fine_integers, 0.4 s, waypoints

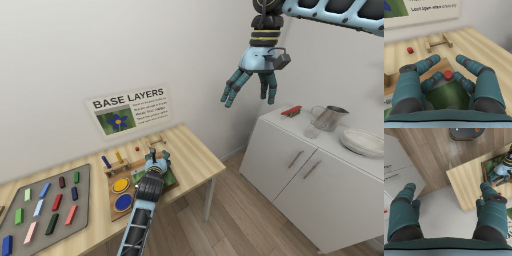R 465 -232 387, 0 0 -100, 0 100 0, 112, tips 19 -66 131, 19 66 131, -19 66 131, -19 -66 131. L 566 76 73, 93 -3 -38, -3 -100 0, 26, tips 19 21 131, 19 -21 131, -19 -18 130, -19 18 129. Base. Camera 139 -15 547, 79 -12 -60, -16 -99 0
46489,-23232,38731,0,-31402,-14,11170,1857,-6585,13116,1857,6570,13121,-1857,6570,13121,-1857,-6569,13122,56551,7598,7287,25905,-444,17449,2641,1869,2137,13079,1857,-2124,13071,-1857,-1845,12961,-1857,1788,12941,0,0,0

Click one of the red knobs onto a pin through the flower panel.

46515,-23161,38736,4,-31415,-9,11170,1857,-6583,13117,1857,6567,13123,-1857,6567,13122,-1857,-6567,13122,56551,7598,9087,25843,-570,17390,2655,1870,2144,13076,1857,-2137,13066,-1857,-2055,13025,-1857,2066,13041,14,30,2
